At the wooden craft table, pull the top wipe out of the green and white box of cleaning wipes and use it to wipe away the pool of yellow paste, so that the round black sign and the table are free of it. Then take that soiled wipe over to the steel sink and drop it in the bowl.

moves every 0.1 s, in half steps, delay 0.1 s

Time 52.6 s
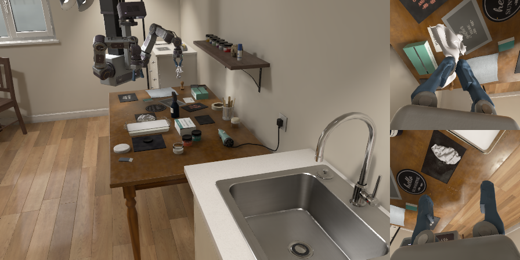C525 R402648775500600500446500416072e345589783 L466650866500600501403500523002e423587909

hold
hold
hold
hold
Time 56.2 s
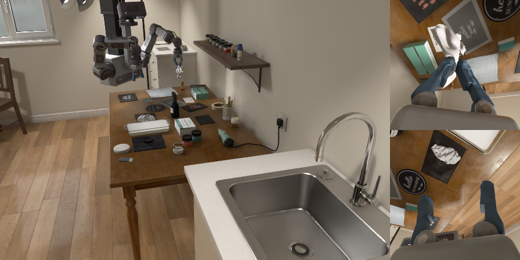C525 R402648775500600500446500416072e345589783 L466650866500600501403500523002e423587909

hold
hold
hold
hold
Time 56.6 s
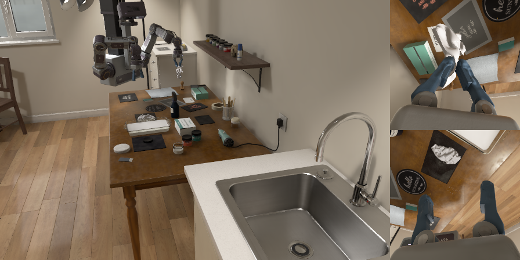C525 R402648775500600500446500416072e345589783 L466650866500600501403500523002e423587909

hold
hold
hold
hold
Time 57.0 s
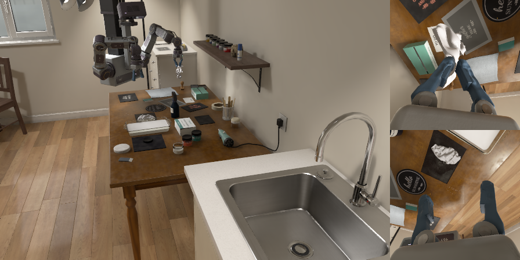C525 R402648775500600500446500416072e345589783 L466650866500600501403500523002e423587909

hold
hold
hold
hold
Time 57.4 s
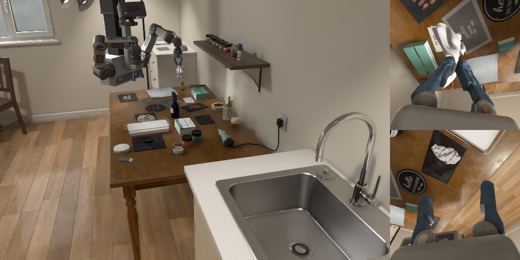C525 R402648775500600500446500416072e345589783 L466650866500600501403500523002e423587909

B497498500
B488491500
B475482500
B465474500
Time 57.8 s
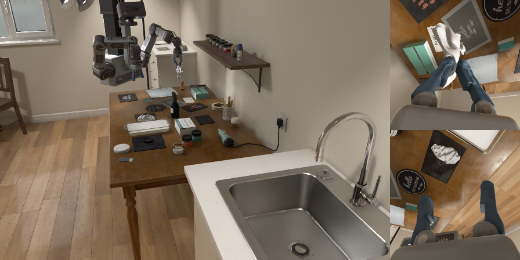C525 R401647775500600500447500416072e344589783 L465650866500600501403500523002e421587908

B462473500
B469478500
B483488500
hold
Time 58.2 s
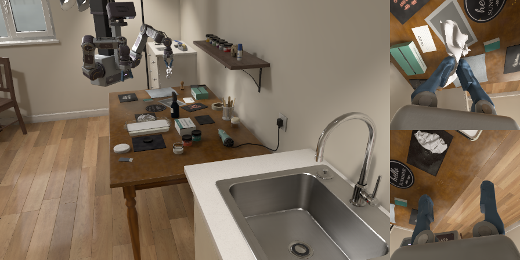C525 R382648773500600500446500416072e326589782 L446651865500600501403499523002e404587907

hold
hold
hold
hold
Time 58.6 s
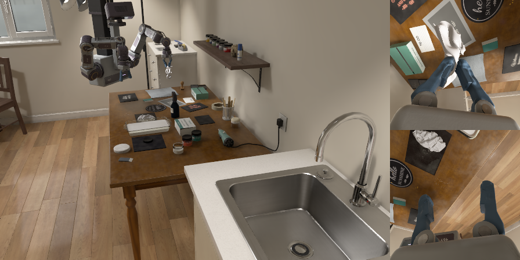C525 R382647773500600500447500416072e325589782 L446650865500600501403500523002e403587907

hold
hold
L486528498500492500500
L472556496500484500500
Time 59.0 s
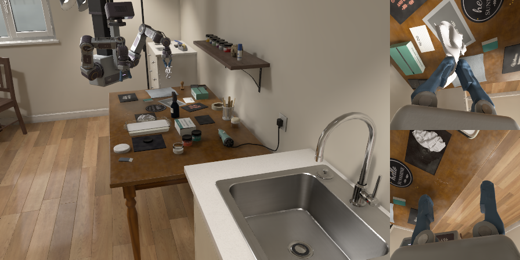C525 R382648773500600500446500416072e325589782 L446650865500600501403500523002e403587907

L454590494500474500500
L442610493498466500500
L436622491498462500500
L432628489498460500500
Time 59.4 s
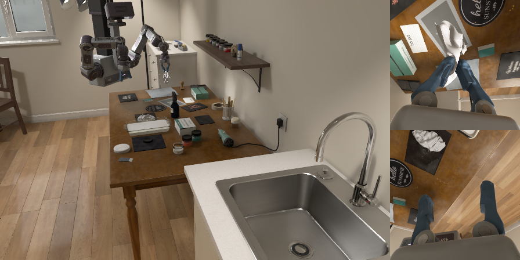C525 R382647773500600500446500416072e325589782 L440661864500600501401500513002e407589911

L432630489498460500500
L430630491498458500500
L432630491498464500500
L436632491498470500500e556558455
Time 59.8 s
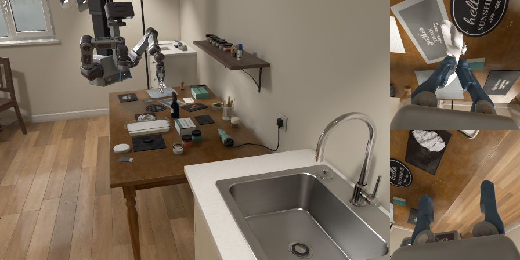C525 R382647773500600500446500416072e325589782 L430681862500600501400500492002e415596911

L440634491498480500500
L446638493
L452640494
L458638494
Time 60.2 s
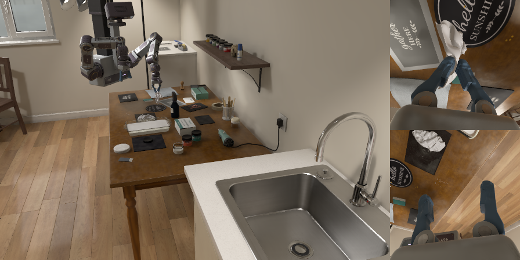C525 R382647773500600500446500416072e325589782 L421701861500600501402500479002e423605903

L470616496
L480588498498500500500
L490554502
L496530504
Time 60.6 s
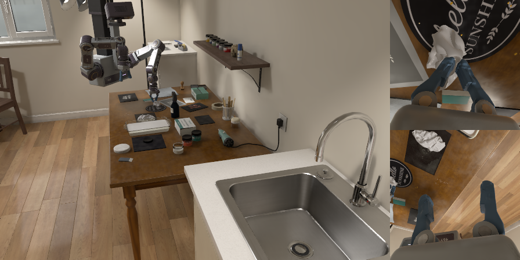C525 R382647773500600500446500416072e325589782 L416719860500600500402500478002e428616892

L498514504
L496508502
L496504500
L496502496
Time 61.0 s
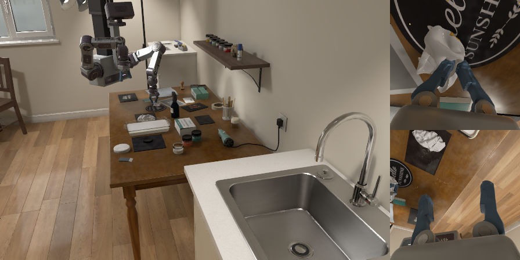C525 R382648773500600500446500416072e325589782 L415723860500600500402500478002e429619891

L500502494
L502502494
L504500496
L506500498
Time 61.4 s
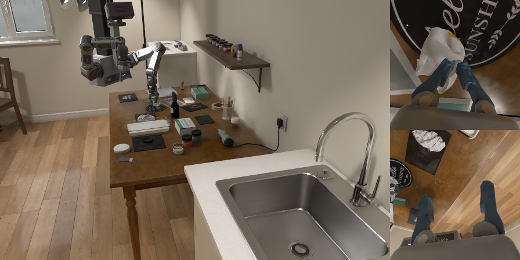C525 R382648773500600500446500416072e325589782 L415724860500600500402500478002e429620890

L506500502
L506500504
L502500506
L498500508
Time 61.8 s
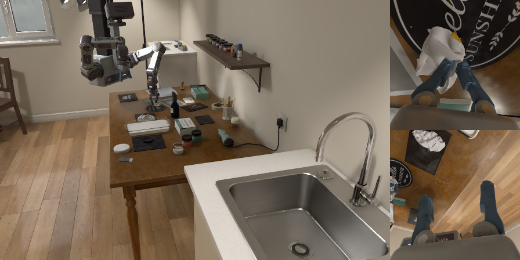C525 R382648773500600500446500416072e325589782 L416723860500600500402500478002e429619891

L494500506
L492502502
L494502498
L494500494
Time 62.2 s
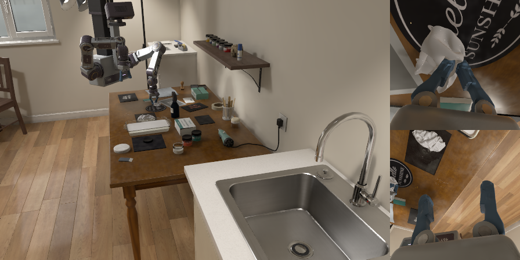C525 R382648773500600500446500416072e325589782 L415723861500600500402500478002e429619891

L498500492
L502500492
L506500494
L508500498
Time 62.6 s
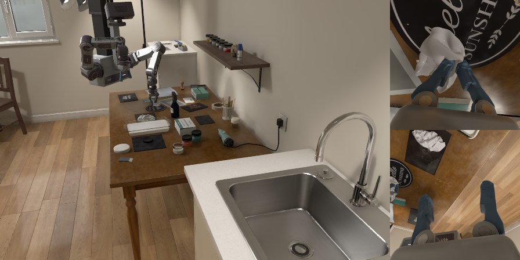C525 R382648773500600500446500416072e325589782 L415723860500600500402500478002e429619890

L508500502
L506500506
L502500508
L498500510
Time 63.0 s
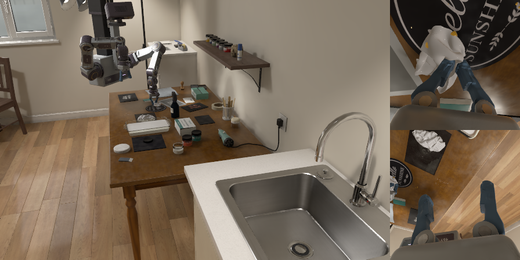C525 R382648773500600500446500416072e325589782 L416723860500600500402500478002e429619890

hold
hold
hold
hold
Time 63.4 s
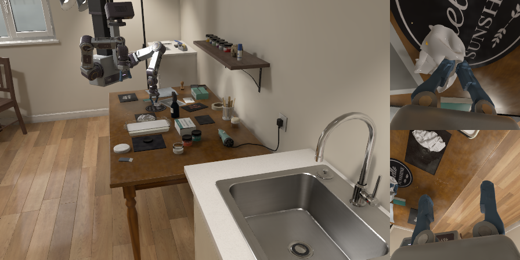C525 R382648773500600500446500416072e325589782 L416723861500600500402500478002e429619891

hold
hold
hold
hold
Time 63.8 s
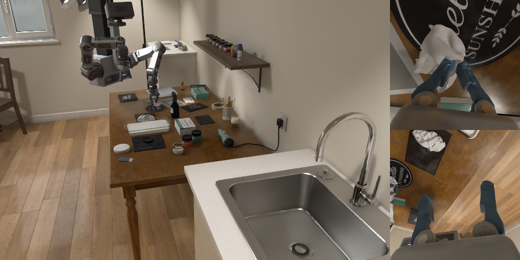C525 R382647773500600500446500416072e325589782 L416723861500600500402500478002e429619891

hold
L504486500
L508466500
L512438500
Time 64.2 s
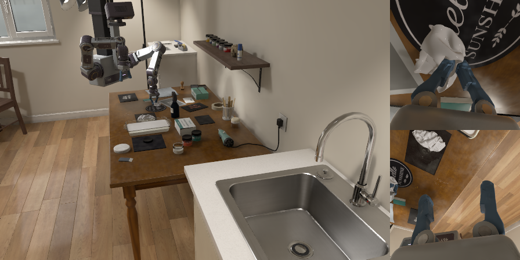C525 R382648773500600500446500416072e325589782 L416723861500600500402500478002e429619891

L514416500e480442544
L512400498e474434550
L506392494e468434550
L494392490
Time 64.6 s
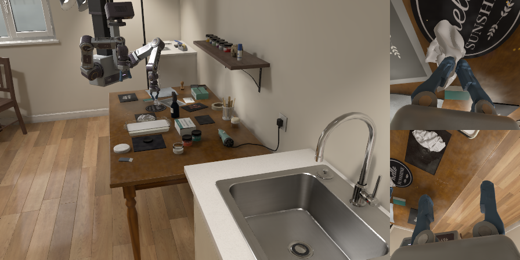C525 R382648773500600500446500416072e325589782 L418712861500600499402500478002e427611897

L478398482
L454416472
L432438463
L414466457
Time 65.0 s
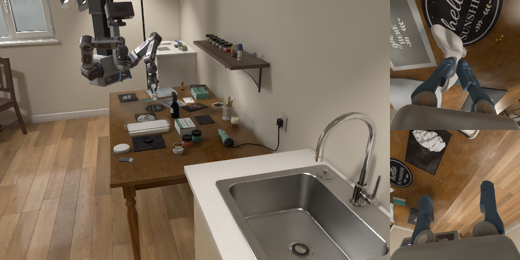C525 R382648773500600500446500416072e325589782 L416697858500600499402500478002e421602902

L404490453
L404514455
L408536457
L420560465
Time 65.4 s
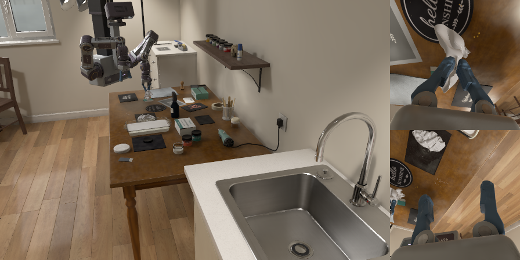C525 R382648773500600500446500416072e325589782 L403693852501600500402501478002e415598894

L434580473
L448594483
L458604488
L468608492e505584420
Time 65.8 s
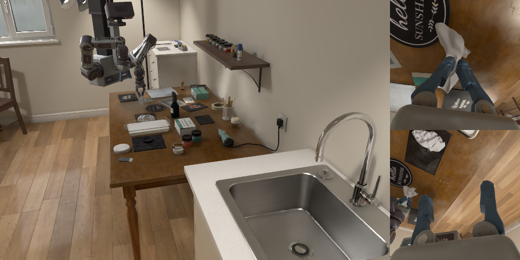C525 R382647773500600500446500416072e325589782 L392703847500600500402500478002e414604880

L474606494
L480590496
L486568498
L492542500
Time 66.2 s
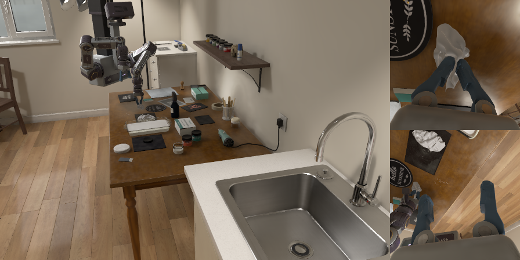C525 R382647773500600500446500416072e325589782 L388719846500600500402500478002e414616868

L496524502
L498512504
L496506502
L496504500
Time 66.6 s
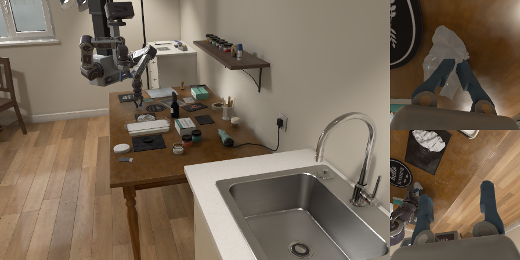C525 R382648773500600500446500416072e325589782 L387724846500600500402500478002e414620865

L496502496
L498502496
L500502494
L502502496
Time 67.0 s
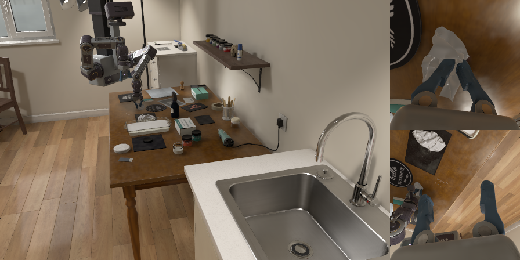C525 R382648773500600500446500416072e325589782 L386724846500600500402500478002e414621865

L506502498
L506502502
L506502504
L502502506
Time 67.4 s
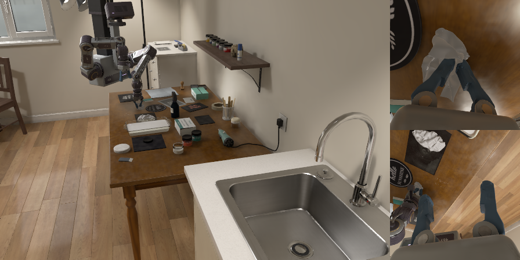C525 R382648773500600500446500416072e325589782 L387724845500600500402500478002e414621865

L500502506
L496502506
L494502504
L492502500
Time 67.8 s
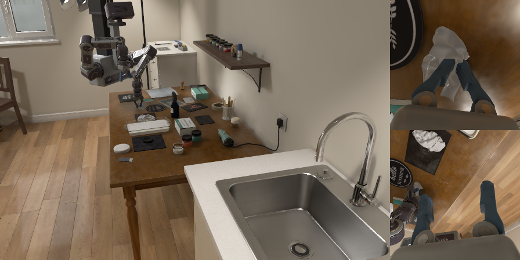C525 R382647773500600500446500416072e325589782 L387724846500600499402500478002e414620865

L494502496
L496502494
L500502492
L504502494
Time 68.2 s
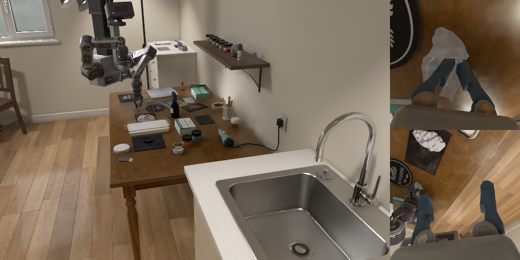C525 R382648773500600500446500416072e325589782 L386724846500600500402500478002e413620865

L508502496
L508502502
L508502506
L504502508
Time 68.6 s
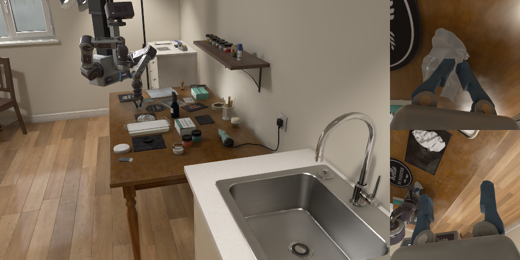C525 R382648773500600500446500416072e325589782 L387724845500600500402500478002e414620865

L500502510
L498502508
hold
hold
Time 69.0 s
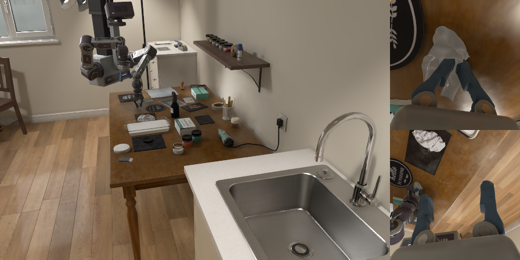C525 R382647773500600500446500416072e325589782 L387724846500600499402500478002e414620866

hold
hold
hold
hold
